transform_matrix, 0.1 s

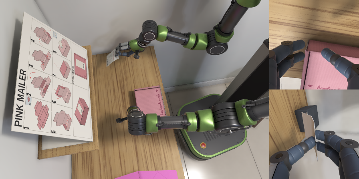R 576 -422 1020, 86 -27 -44, 41 -16 90, 0, tips 0 -4 144, 12 7 146, -12 7 146. L 627 -42 937, 2 0 -100, -15 -99 -1, 28, tips 0 21 143, 12 -24 145, -12 -23 146. Base. Camera 688 254 1966, -11 -42 -90, -93 36 -5
right matrix: 0.312 0.412 0.856 0.576 0.950 -0.155 -0.272 -0.422 0.021 0.898 -0.439 1.020; gripper: 0.000; thumb: 0.000 -0.004 0.144; index: 0.012 0.007 0.146; middle: -0.012 0.007 0.146
left matrix: 0.988 -0.152 0.017 0.627 -0.152 -0.988 0.004 -0.042 0.016 -0.007 -1.000 0.937; gripper: 0.028; thumb: 0.000 0.021 0.143; index: 0.012 -0.024 0.145; middle: -0.012 -0.023 0.146
base: 0.000 0.000 0.000

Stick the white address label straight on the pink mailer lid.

right matrix: 0.425 0.339 0.839 0.535 0.905 -0.150 -0.398 -0.382 -0.009 0.929 -0.371 1.030; thumb: 0.000 0.020 0.129; index: 0.012 -0.016 0.133; middle: -0.012 -0.016 0.133
left matrix: 0.973 -0.229 0.037 0.627 -0.229 -0.973 -0.009 -0.113 0.038 0.001 -0.999 0.946; gripper: 0.026; thumb: 0.000 0.026 0.145; index: 0.012 -0.025 0.146; middle: -0.012 -0.025 0.147
